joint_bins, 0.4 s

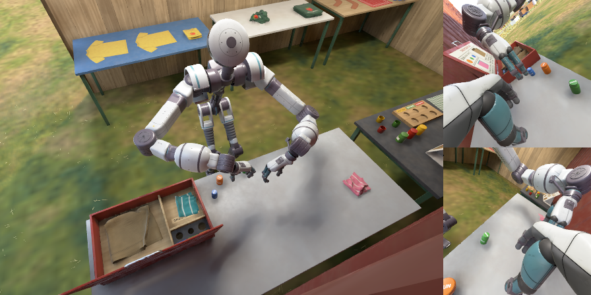R joints 103 54 -80 107 107 -65 -42, 641 -139 208, -1 -3 -100, -1 100 -3, 75, tips 21 10 153, 30 106 154, 5 106 154. L joints 83 35 -51 99 86 -77 -39, 709 34 207, 10 -3 -99, 0 100 -3, 60, tips 21 -18 153, 30 -98 154, 6 -98 155. Torso joints 469. Base. Camera 1246 -515 1369, -57 24 -78, 38 92 0

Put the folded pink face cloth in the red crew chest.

128 128 128 128 128 128 128 161 128 128 128 128 128 128 128 128 128 128 128 128 128 128 128 128 129 128 128 128 128 128 128 128 128 128 128 133 185 128
